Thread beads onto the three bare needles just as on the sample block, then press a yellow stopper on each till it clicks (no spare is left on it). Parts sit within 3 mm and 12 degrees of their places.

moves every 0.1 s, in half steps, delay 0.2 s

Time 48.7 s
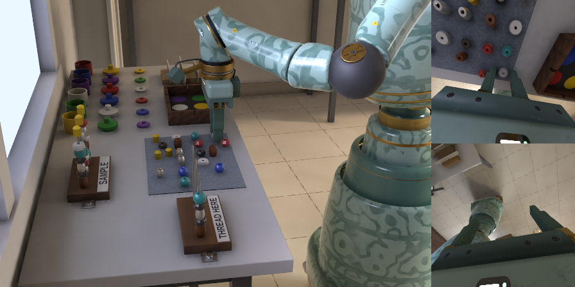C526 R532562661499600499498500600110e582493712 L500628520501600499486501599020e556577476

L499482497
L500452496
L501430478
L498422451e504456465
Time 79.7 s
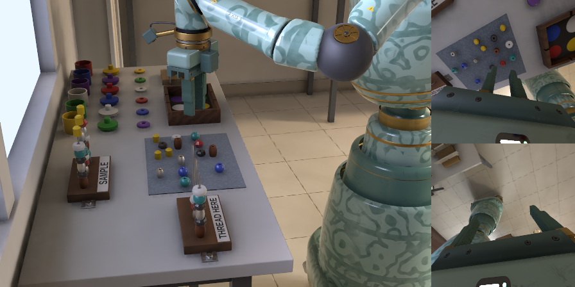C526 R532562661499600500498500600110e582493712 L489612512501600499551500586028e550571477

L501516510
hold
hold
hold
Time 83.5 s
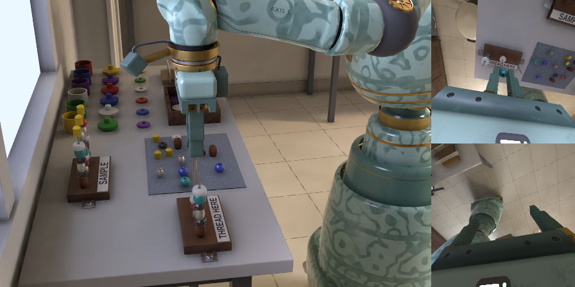C526 R532562661499600499498500600110e582493712 L492596440500600501487499599017e560554460

hold
hold
hold
L500502500
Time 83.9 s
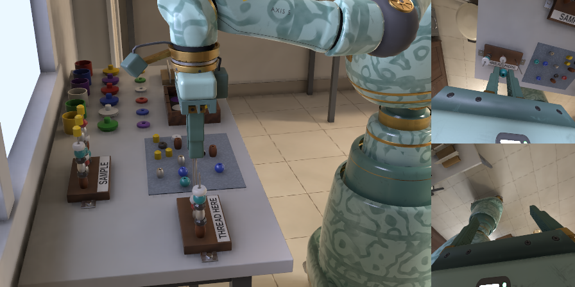C526 R532562661499600500498500600110e582493712 L492596440500600500487500599017e561554460

L500506500
L500508500
L502508501
L502508501
L500506500
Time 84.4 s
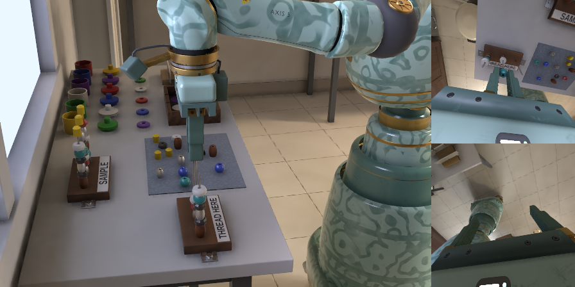C526 R532562661499600500498500600110e582493712 L492598440500600500487500599017e561554460

L500502500
hold
hold
L500532500
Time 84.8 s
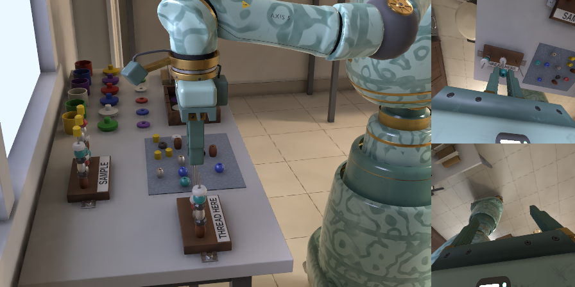C526 R532562661499600500498500600110e582493712 L492599440500600500487500599017e561555460

L500562500
L500568500
L500554500
L500528500
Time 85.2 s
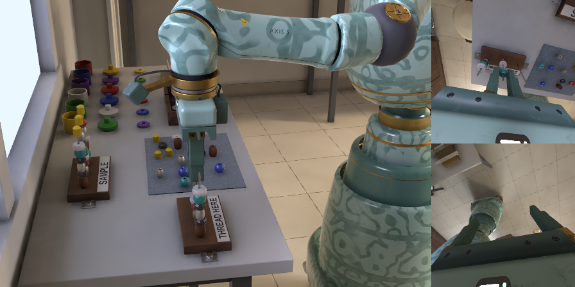C526 R532562661499600500498500600110e582493712 L492608440501600500487500599017e561558461

L500508500
hold
hold
L500498500500500500510
L500498500500500500509
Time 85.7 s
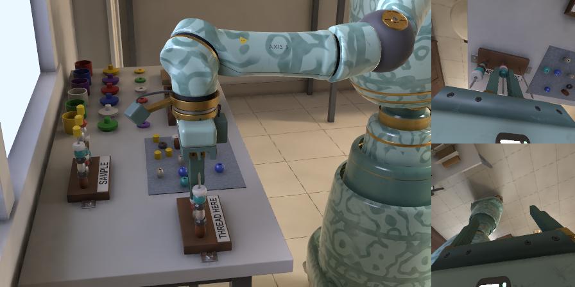C526 R532562661499600499498500600110e582493712 L492614440500600500487500599017e561560462

hold
hold
L502482501
L502450501
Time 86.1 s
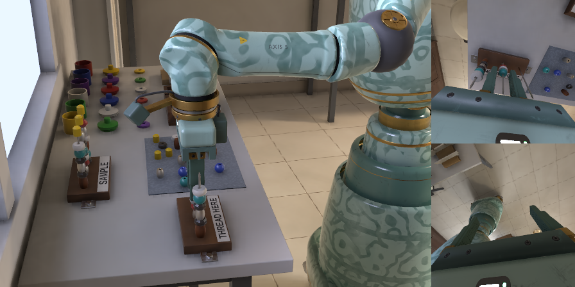C526 R532562661499600500498500600110e582493712 L492613440501600500487500599026e561560462

L501420503
L502402508
L502402524
L504414549
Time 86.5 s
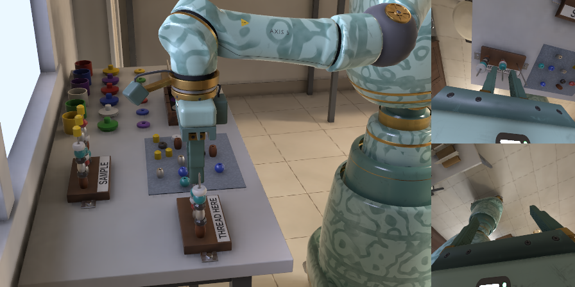C526 R532562661499600500498500600110e582493712 L492603441500600500487500599026e561557461

L503442575
L502476596
L502508605
L503532603
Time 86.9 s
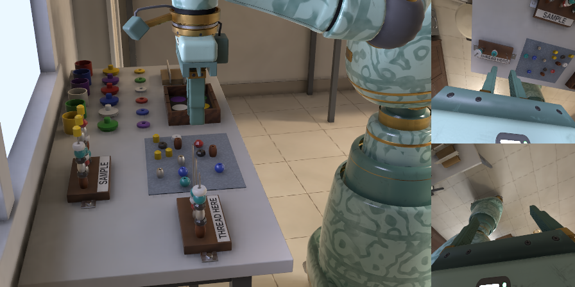C526 R532562661499600500498500600110e582493712 L492585451500600499487501599026e562550458

L503548599e492532514
L502558593
L501568586
L501574582
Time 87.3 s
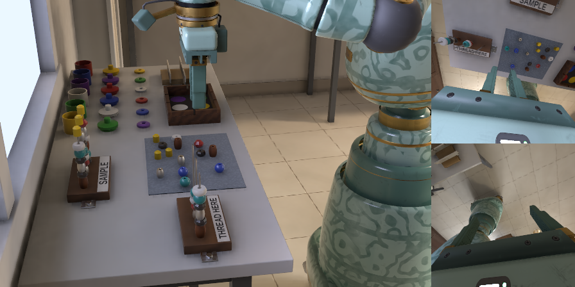C526 R532562661499600500498500600110e582493712 L492591473500600499487501599026e561553459

L501578574
L500582567
L500576556
L501564542e497544529
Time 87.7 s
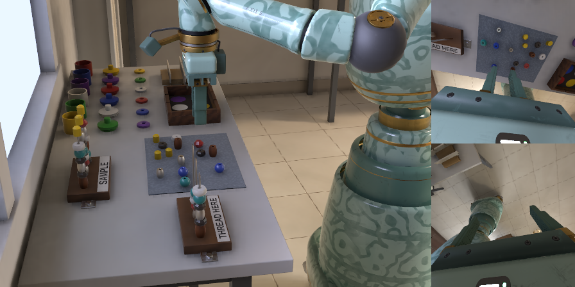C526 R532562661499600500498500600110e582493712 L492607491500600499487501599026e558562465

L501542526
L501516510
hold
hold
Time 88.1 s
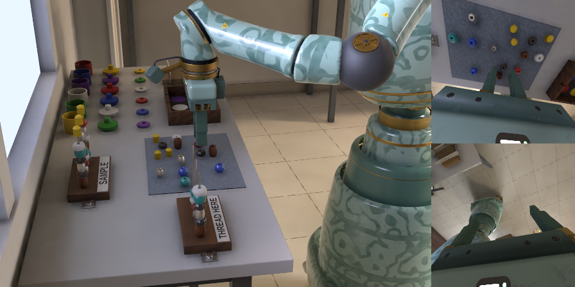C526 R531562661499600500498500600110e582493712 L492621500500600499487501599026e557571471

L500514500
L500528500
L500530500
L500524500
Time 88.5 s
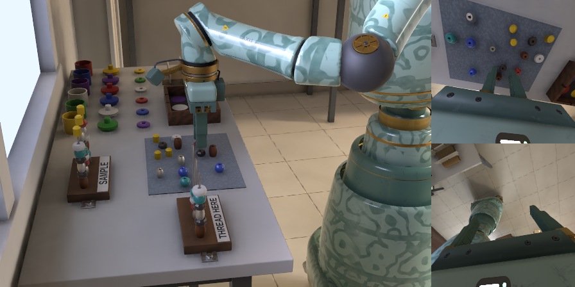C526 R532562661499600500498500600110e582493712 L492623500500600499487501599026e558572471

L500512500
hold
hold
L502500501500500500474
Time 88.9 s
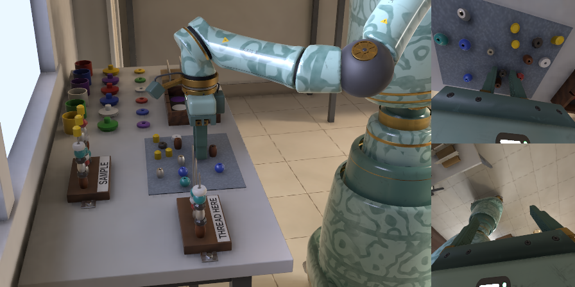C526 R532562661499600500498500600110e582493712 L492628500500600500487501599026e558574472

hold
hold
hold
L501494498
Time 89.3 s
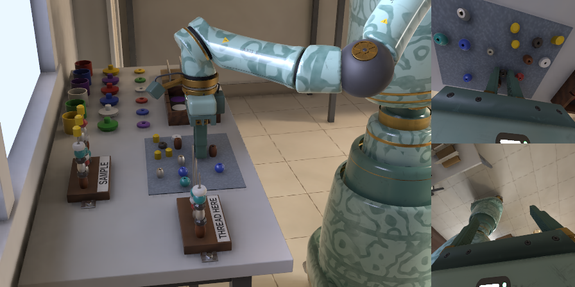C526 R532562661499600500498500600110e582493712 L492628500500600499487501599017e558575472

L501470498
L501442494
L501426478
L501420459
L501426443
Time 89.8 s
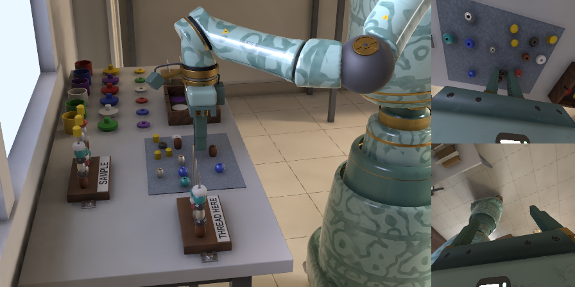C526 R531562661499600500498500600110e582493712 L492622500500600499487501599017e558571470

L502434429
L499442421
L500450417e513474482
L499458414
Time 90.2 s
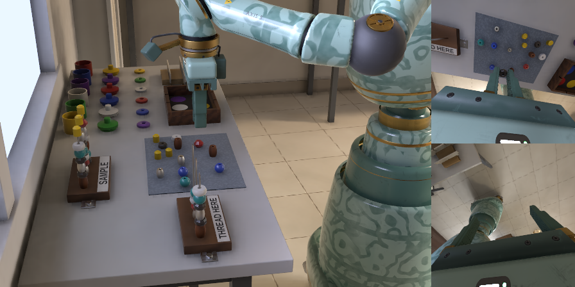C526 R532562661499600500498500600110e582493712 L492605488500600500487500599017e559561464

L501466410
L500472408
L498480407
L498492404
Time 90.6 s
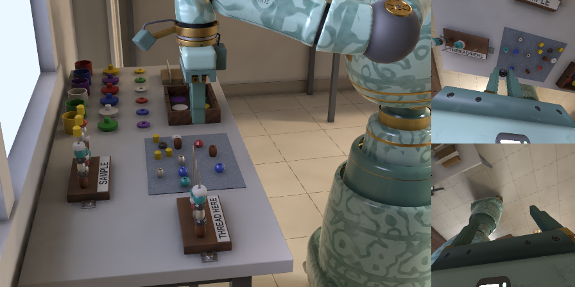C526 R532562661499600499498501600110e582493712 L492596469500600500487500599017e562555460

L498502407
L500514424
L499518446
L498512471
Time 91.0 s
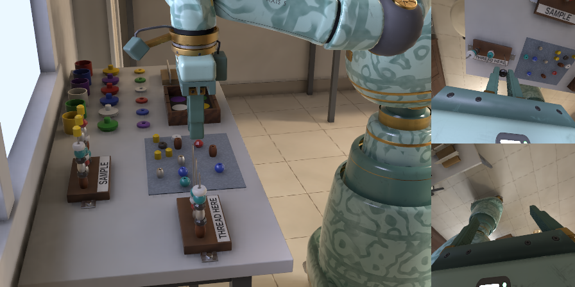C526 R532562661499600499498501600110e582493712 L492594448501600501487499599017e562553459

hold
hold
hold
hold
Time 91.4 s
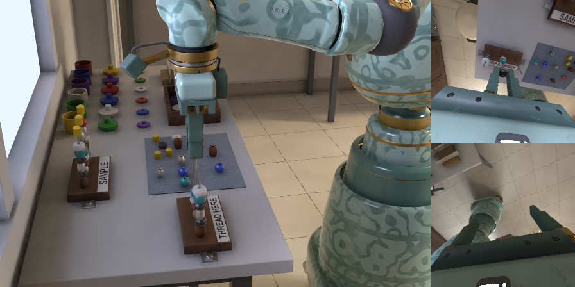C526 R531562661499600500498500600110e582493712 L492596440501600501487500599017e560553460

L500502500
L502504501
L502506501
L500508500
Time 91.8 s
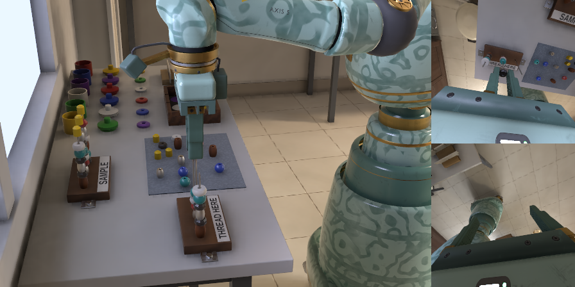C526 R532562661499600500498500600110e582493712 L492597440501600500487500599017e560553460

L500510500
L500508500
L502504501
hold
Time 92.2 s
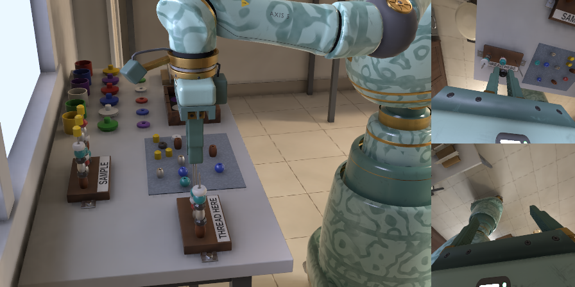C526 R532562661499600500498500600110e582493712 L492599440501600500487500599017e560554460

hold
hold
L500522500
L500546500
L500550500
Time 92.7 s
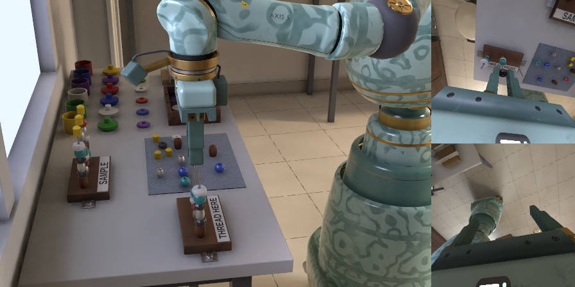C526 R532562661499600500498500600110e582493712 L492599441501600500487500599017e561554460

L500540500
L500520500
hold
hold
